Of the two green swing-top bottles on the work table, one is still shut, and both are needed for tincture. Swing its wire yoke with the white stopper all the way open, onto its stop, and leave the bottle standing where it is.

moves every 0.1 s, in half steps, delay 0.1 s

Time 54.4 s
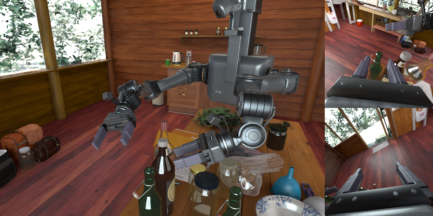C518 R458578392482536408409529529094e483571528 L508584383408539505506499600050e583548453

hold
hold
hold
hold
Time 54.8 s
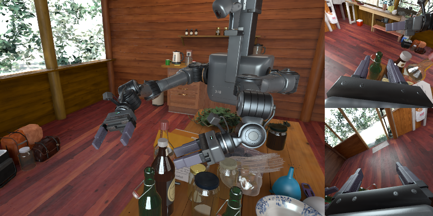C518 R458578392482536408409529529094e483571528 L508584383408539506506499600050e583548453

hold
hold
hold
hold
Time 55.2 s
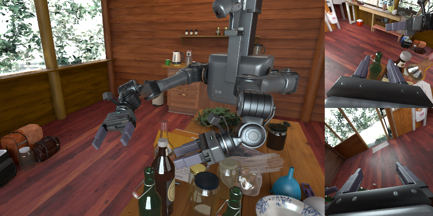C518 R458578392482536408409529529094e483571528 L508584383408539506506499600050e583548453

done
